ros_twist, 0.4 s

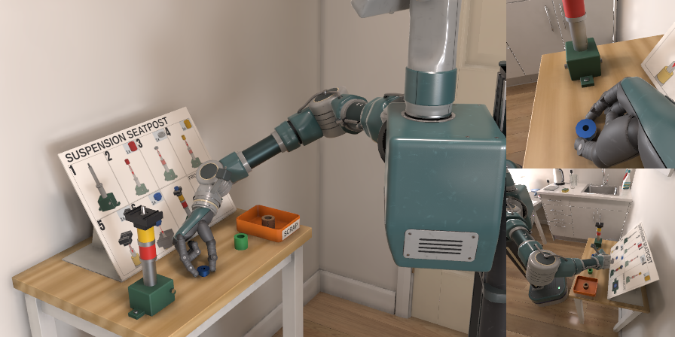R 484 -196 774, -42 51 -75, 77 64 -1, 13, tips 16 28 124, 15 66 125, 7 45 63, -10 43 56, -22 42 50. Base. Camera 137 979 1469, 18 -92 -36, -98 -18 -3

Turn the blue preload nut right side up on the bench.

twist: {linear: {x: 0.001, y: 0.002, z: 0.053}, angular: {x: -0.06, y: -0.03, z: 0.02}}
gripper: {position: 0.019}
thumb: {thumb_x: 0.000, thumb_y: -0.016, thumb_z: 0.001}
index: {index_x: 0.000, index_y: 0.016, index_z: 0.001}
middle: {middle_x: 0.000, middle_y: -0.001, middle_z: 0.004}
ring: {ring_x: 0.000, ring_y: -0.002, ring_z: 0.002}
little: {little_x: 0.000, little_y: 0.000, little_z: 0.000}
cmd_vel: {linear: {x: 0.000, y: 0.000}, angular: {z: 0.000}}
